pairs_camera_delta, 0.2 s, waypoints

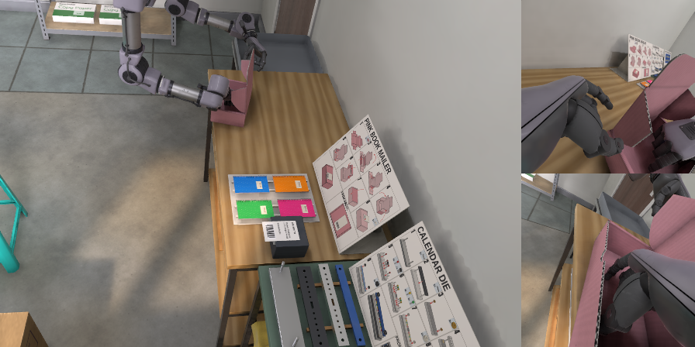R -160 -280 1887, -14 66 74, 40 -64 65, 45, tips 16 5 124, 24 86 126, 5 43 74, -11 40 66, -27 38 59. L -36 -464 1920, -33 94 -13, -94 -32 11, 34, tips 15 -13 124, 23 -79 125, 5 -44 74, -11 -40 66, -27 -38 59. Base. Camera 2039, 14 -66 -73

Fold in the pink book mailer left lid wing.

R: position x=-3 y=+9 z=+7 rotation rx=-0.6 ry=-0.1 rz=-0.5 grip=-1 thumb thumb_x=-2 thumb_y=+2 thumb_z=+0 index index_x=+0 index_y=+2 index_z=+1 middle middle_x=+0 middle_y=+0 middle_z=+0 ring ring_x=+0 ring_y=+0 ring_z=+0 little little_x=+0 little_y=+0 little_z=+0 | L: position x=+5 y=+13 z=-4 rotation rx=+0.0 ry=+0.1 rz=+0.1 grip=+4 thumb thumb_x=+0 thumb_y=+3 thumb_z=+0 index index_x=+0 index_y=-4 index_z=+0 middle middle_x=+0 middle_y=+0 middle_z=+0 ring ring_x=+0 ring_y=+0 ring_z=-1 little little_x=+0 little_y=+0 little_z=+0
